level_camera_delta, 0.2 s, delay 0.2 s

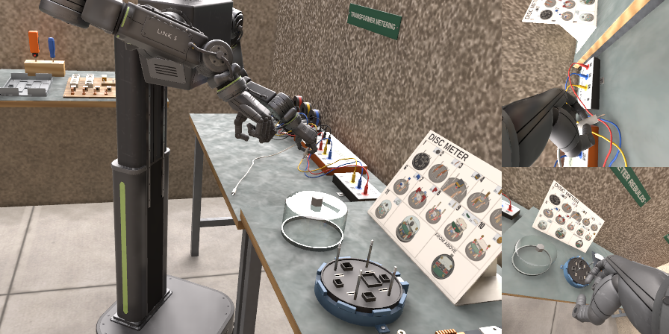R 38 379 991, 0 100 0, 98 0 -19, 12, tips 14 22 91, 14 57 92, 5 37 62, -8 34 55, -18 33 50. L 255 626 1583, 22 91 34, -86 3 50, 1, tips 13 -28 90, 16 -46 91, 5 -38 53, -8 -36 47, -18 -35 43. Base. Camera 731, 3 40 91, 100 -8 0

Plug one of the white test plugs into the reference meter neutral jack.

R500500500500500500499t500499500i501500500m500500500r500500500l500500500 L562486542528518479499t504483491i503515490m500500500r500501500l501501501
